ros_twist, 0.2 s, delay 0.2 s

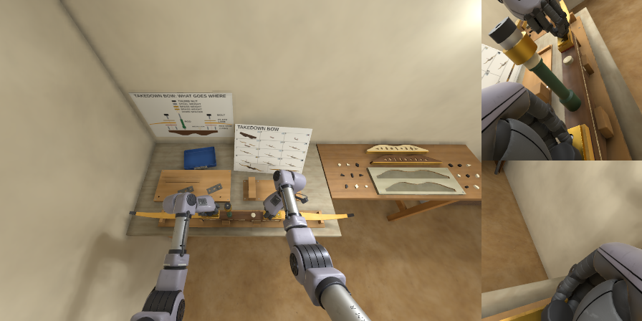R 463 -158 111, 0 -1 -100, -65 76 -1, 21, tips 13 29 123, 22 67 125, 5 63 123, -11 40 63, -27 37 56. L 464 151 112, 0 1 -100, -30 95 0, 27, tips 16 -25 124, 22 -67 125, 5 -66 125, -11 -40 66, -27 -38 59. Base. Head 0 58. Camera 229 0 968, 53 0 -85, 0 -100 0

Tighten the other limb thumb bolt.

right_twist: {linear: {x: -0.001, y: -0.001, z: 0.002}, angular: {x: 0.00, y: 0.01, z: -2.10}}
right_gripper: {position: 0.008}
right_thumb: {thumb_x: -0.002, thumb_y: -0.051, thumb_z: 0.027}
right_index: {index_x: 0.000, index_y: 0.025, index_z: 0.011}
right_middle: {middle_x: 0.000, middle_y: 0.026, middle_z: 0.013}
right_ring: {ring_x: 0.000, ring_y: 0.005, ring_z: -0.009}
right_little: {little_x: 0.000, little_y: 0.006, little_z: -0.006}
left_twist: {linear: {x: -0.002, y: 0.000, z: 0.002}, angular: {x: 0.00, y: 0.01, z: -2.06}}
left_gripper: {position: 0.009}
left_thumb: {thumb_x: -0.004, thumb_y: 0.008, thumb_z: 0.007}
left_index: {index_x: 0.000, index_y: 0.000, index_z: 0.000}
left_middle: {middle_x: 0.000, middle_y: 0.000, middle_z: 0.000}
left_ring: {ring_x: 0.000, ring_y: 0.000, ring_z: -0.009}
left_little: {little_x: 0.000, little_y: 0.000, little_z: -0.007}
cmd_vel: {linear: {x: 0.000, y: 0.000}, angular: {z: 0.00}}
head: {pan: 0.00, tilt: 0.00}
